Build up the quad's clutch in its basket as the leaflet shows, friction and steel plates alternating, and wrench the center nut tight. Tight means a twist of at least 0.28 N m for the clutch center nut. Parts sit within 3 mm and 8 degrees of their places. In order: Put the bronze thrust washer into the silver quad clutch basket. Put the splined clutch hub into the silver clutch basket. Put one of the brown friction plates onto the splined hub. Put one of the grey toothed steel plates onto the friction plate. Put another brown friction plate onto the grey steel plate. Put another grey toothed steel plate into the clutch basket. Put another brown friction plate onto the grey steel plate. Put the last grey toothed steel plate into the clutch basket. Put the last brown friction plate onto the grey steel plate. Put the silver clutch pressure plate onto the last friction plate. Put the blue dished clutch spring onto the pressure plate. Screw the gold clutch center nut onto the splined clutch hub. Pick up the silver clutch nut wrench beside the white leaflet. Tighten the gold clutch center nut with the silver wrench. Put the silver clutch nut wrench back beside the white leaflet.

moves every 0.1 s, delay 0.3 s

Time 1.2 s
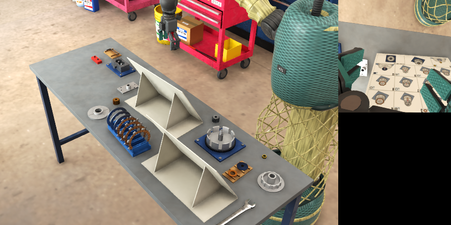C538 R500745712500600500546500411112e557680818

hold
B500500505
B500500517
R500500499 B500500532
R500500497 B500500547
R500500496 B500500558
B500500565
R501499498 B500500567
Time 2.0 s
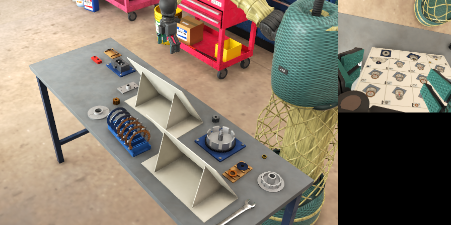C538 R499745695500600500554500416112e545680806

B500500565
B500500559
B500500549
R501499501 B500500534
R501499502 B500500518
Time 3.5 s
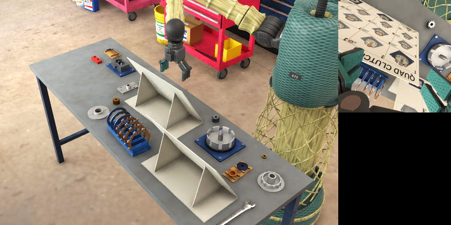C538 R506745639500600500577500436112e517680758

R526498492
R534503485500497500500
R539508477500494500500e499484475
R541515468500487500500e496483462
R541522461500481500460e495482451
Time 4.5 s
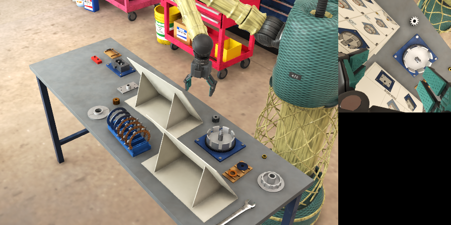C538 R535754617500600501593501464089e516666734

R525534450499475500500e500510436
R524535450498475500500e501514438
R523535451498476499500e503518439
R521536451499476499500e505522441
R521536452499476500500e507525443
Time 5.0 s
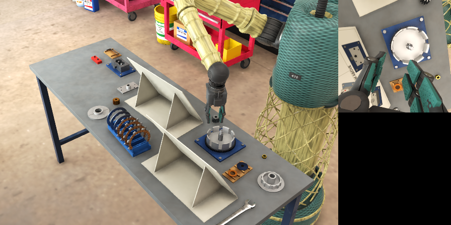C538 R551775587500600501599500514045e515668690

R519535455498478500500e508525449
R517532459498480500500e509524455
R515528464499484500500e509523461
R512525470499489500500e509520468
R509521476499494500500e508516475
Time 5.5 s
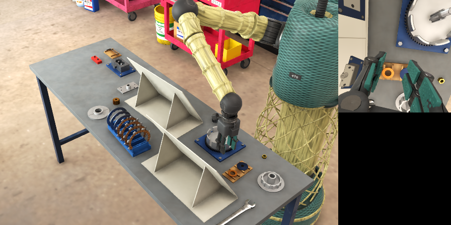C538 R561794562500600501584499553045e519681660

R507516482499497500500e506513482
R504511489
R502508495499499500500
hold
hold
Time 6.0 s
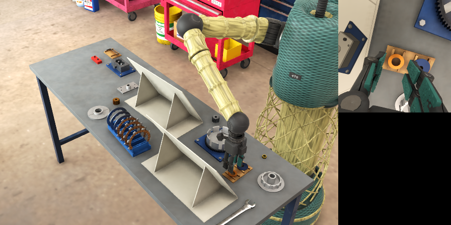C538 R566804550500600501578499563045e523689646

hold
hold
R500502500
R501506501
R502511503
R503515504
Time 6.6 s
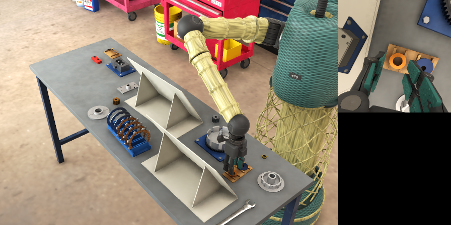C538 R566805550500600500577500563045e523689646

R502515503499500501500
R501514502e499508497
R501510501500500500500
R500506500
hold
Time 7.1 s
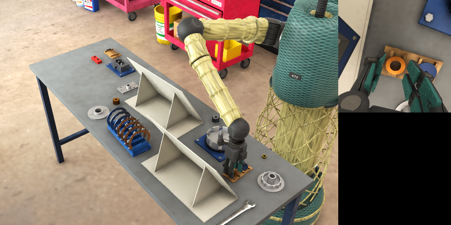C538 R567812551499600499577501563045e523691644

hold
R500500500500500500487
R500500500
hold
hold
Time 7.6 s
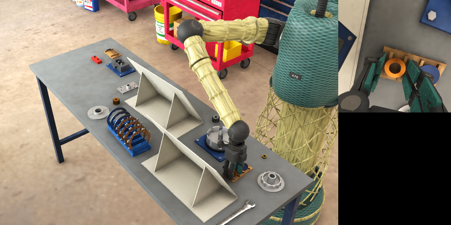C538 R567814551500600500577500563045e523694644

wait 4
R501500500
hold
hold
R501496500
R500492500
R500487503
R499484508
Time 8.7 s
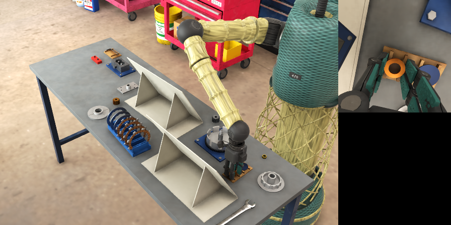C538 R567814551500600500577500563036e523693644

R498481515e494488517
R497479522500502500500e491487523
R496475530500508500500e491480530
R496472536501515500500e492475534
R494470543501520500500e491474541
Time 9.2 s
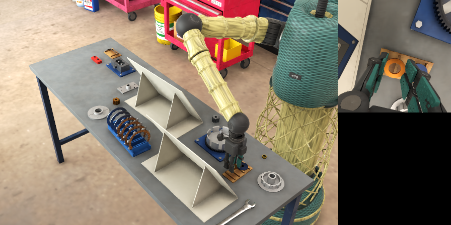C538 R566805558499600499578501562036e520687652

R492471549501523500500e491474547
R491476550501523499500e491478550
R491480547501520499500e493483547
R492484541502514500500e494488542
R494488535502508500500e495493536
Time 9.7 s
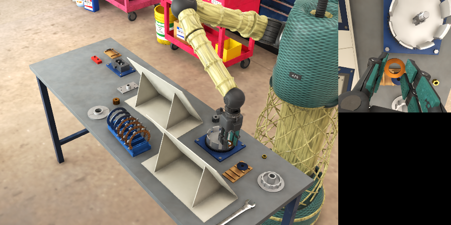C538 R564791579499600499594501534036e517675670

R495493529e495496530
R495496524e496499524
R496502516
R498507508
R500509503
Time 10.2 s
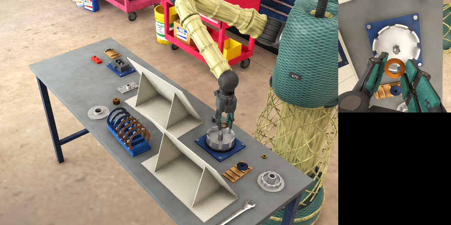C538 R560784600500600500599500517036e513670695

R501507501
hold
R500501500
hold
hold
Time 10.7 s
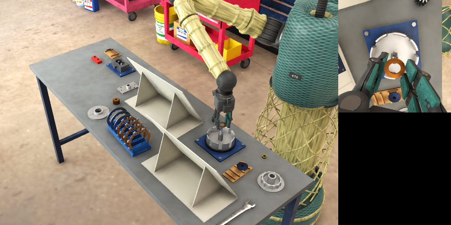C538 R560787602500600500599500517036e512671696

R501503499
R501507499
R500514499
R500520500499501500500e496511494
R500521500e495512494
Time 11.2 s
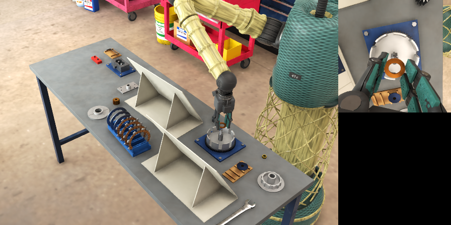C538 R560788602500600500599500517036e512671695

R500519500e497509492
R501513500e499506493
R501508500e499504497
hold
hold
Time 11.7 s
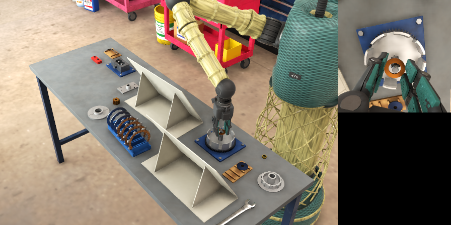C538 R559799602500600500599500516036e511676691

hold
hold
R501502500
R501504501501499500500
R500505501
R500506500
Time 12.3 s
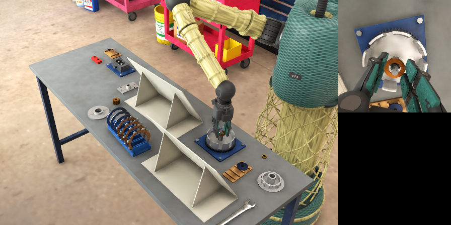C538 R559800602500600500599500516036e511677690

R501509500
R501513500
R500514499e498509494
R500513499e497510495
R500510500
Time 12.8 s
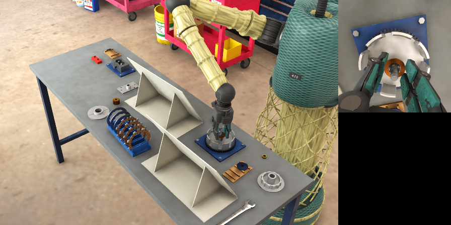C538 R559805603500600501599500517036e510678687

R501507500500500500510
hold
hold
R500500500
hold
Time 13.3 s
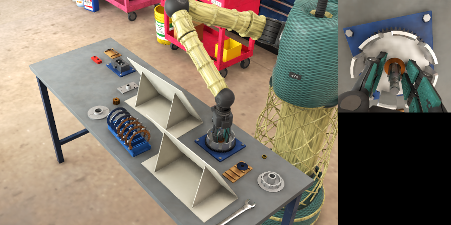C538 R560810602500600501599500517046e509682685

hold
R500496500
R500490500
R500480500
R501473500e502488513
R501469500e502488515
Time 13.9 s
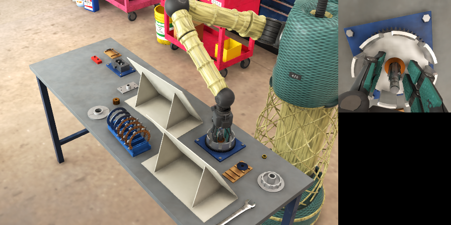C538 R559809602500600501599500517046e510681686

R501469499e504486513
R503475495e505488505
R506481489500500500504e505491495
R510485479e507492482
R515488469e511492469
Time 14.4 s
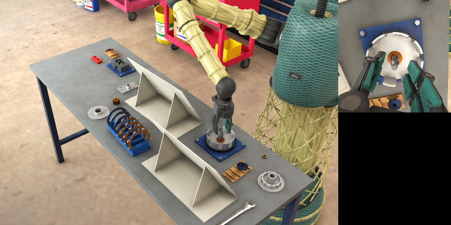C538 R560793602500600500599500517046e512673692

R523491459e515494457
R530494453e518496449
R536500451e522499443
R541505451e525502441
R543509452e527506441
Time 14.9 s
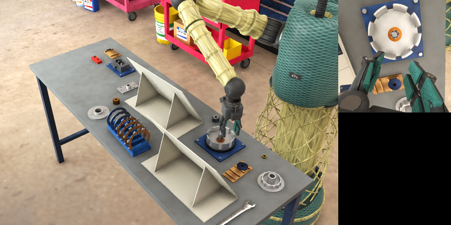C538 R570787583500600501599500517050e518670674

R543511453e528509444
R543512455e529511448
R540513460e528512454
R534512466e525512462
R528512471e521512469
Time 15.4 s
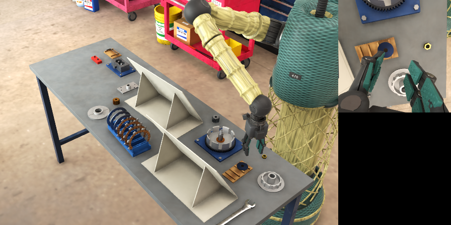C538 R592791557500600501599500517050e533673641

R522510477e517510476
R517509483e513509482
R510508490
R504506495
R502503498
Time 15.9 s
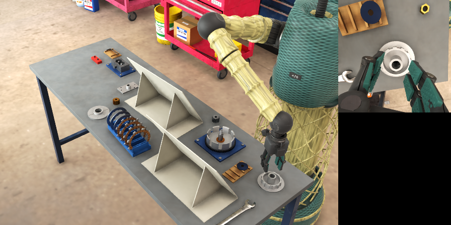C538 R607797542500600501599500517050e545679624

R500501500499500500500
hold
hold
R500503500
R500508501
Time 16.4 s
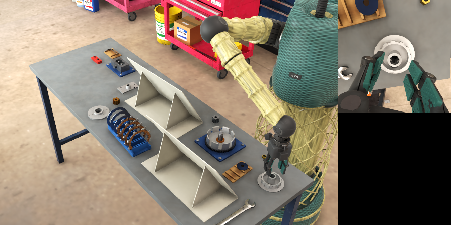C538 R608799540500600500599500517050e546680623

R500514501
R499519502
R499519501e497513496
R499517500e497512497
R500512500
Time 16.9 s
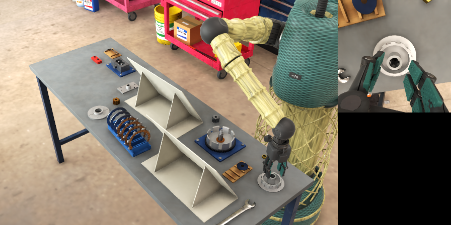C538 R607805541500600500599500517050e546683621

R501507501
R500502500
R500501500
R500500500500500499472
hold
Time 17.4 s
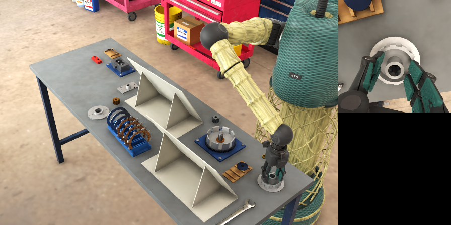C538 R607810541500600500599500517050e546686620

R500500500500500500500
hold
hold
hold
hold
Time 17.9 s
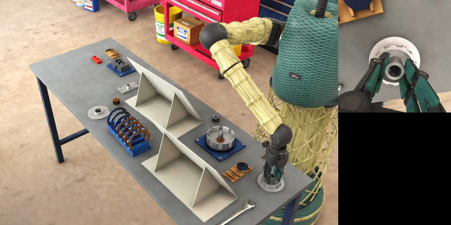C538 R607811541500600500599500517031e545687620

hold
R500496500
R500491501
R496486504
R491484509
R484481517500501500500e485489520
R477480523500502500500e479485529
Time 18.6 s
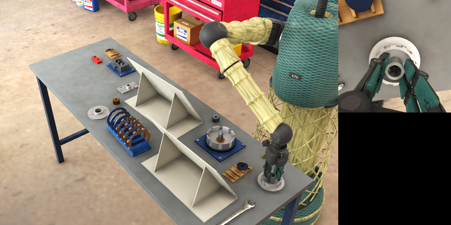C538 R607808541500600500599500517031e545685621

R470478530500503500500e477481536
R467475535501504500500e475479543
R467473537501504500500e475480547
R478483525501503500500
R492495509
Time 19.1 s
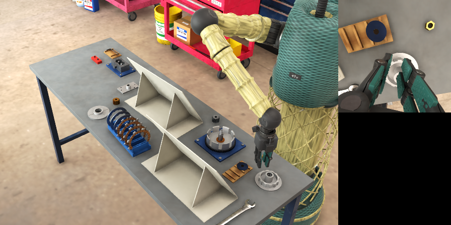C538 R593796555500600499599500512022e534675639

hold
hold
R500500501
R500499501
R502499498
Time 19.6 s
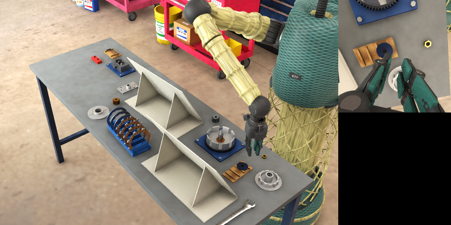C538 R588792562500600500600500510022e530672647

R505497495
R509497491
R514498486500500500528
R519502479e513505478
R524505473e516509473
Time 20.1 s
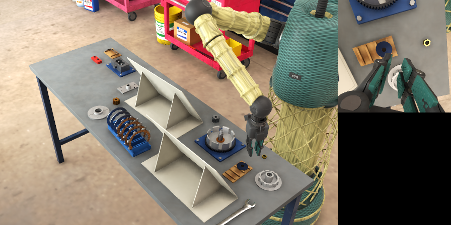C538 R589791561500600500600500509022e531671647

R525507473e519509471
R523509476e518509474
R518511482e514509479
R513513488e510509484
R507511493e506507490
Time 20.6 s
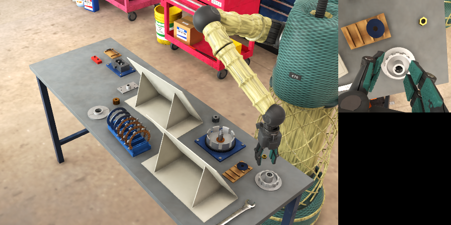C538 R601793547500600501600500509050e541675631

R504509497e503505495
R501504499499500500500e501502498
R500501500e499501500
hold
hold
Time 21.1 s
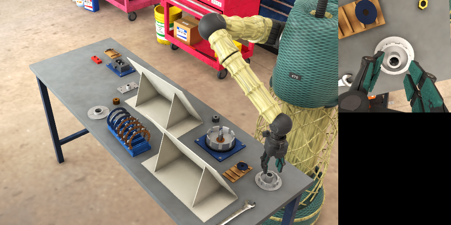C538 R605799543500600500600500510050e544679626

R500503500
R500508500
R500514500
R499519500
R500520500e501512493
